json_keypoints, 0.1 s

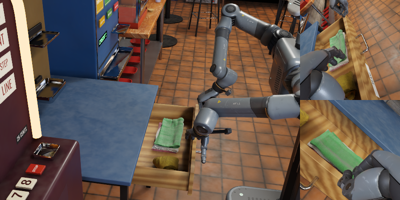R 407 -87 782, -9 -1 -100, 99 4 -9, 0, tips 38 63 102, 25 42 65, 6 40 64, -13 37 59. L 436 305 831, 0 6 -100, -21 98 6, 96, tips 17 36 107, 32 -130 106, 6 -131 108, -21 -131 104. Base. Camera 501 1497 1705, 10 -87 -48, -99 -14 3
{"right": {"points": [418.0, -85.7, 901.9, 397.0, -87.0, 783.4, 416.9, -86.2, 781.5], "thumb": [38.2, 63.4, 102.1], "index": [24.7, 42.1, 64.5], "middle": [5.6, 40.1, 64.4], "ring": [-13.0, 37.3, 59.0]}, "left": {"points": [436.5, 297.8, 950.7, 424.3, 362.1, 834.6, 448.3, 248.8, 827.3], "thumb": [16.6, 36.1, 107.2], "index": [31.8, -130.1, 106.1], "middle": [5.6, -131.0, 107.7], "ring": [-20.5, -130.7, 103.6]}, "base": [0.0, 0.0, 0.000]}

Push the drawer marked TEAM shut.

{"right": {"points": [390.5, -52.1, 881.4, 372.0, -52.9, 762.4, 391.9, -52.1, 761.0], "thumb": [37.7, 64.5, 101.9], "index": [24.4, 41.5, 64.6], "middle": [5.6, 40.0, 65.1], "ring": [-12.8, 37.2, 59.5]}, "left": {"points": [436.3, 297.9, 950.8, 424.1, 362.1, 834.6, 448.1, 248.9, 827.4], "thumb": [16.6, 36.9, 106.4], "index": [31.5, -130.2, 106.0], "middle": [5.6, -131.2, 107.8], "ring": [-20.8, -130.6, 103.4]}}
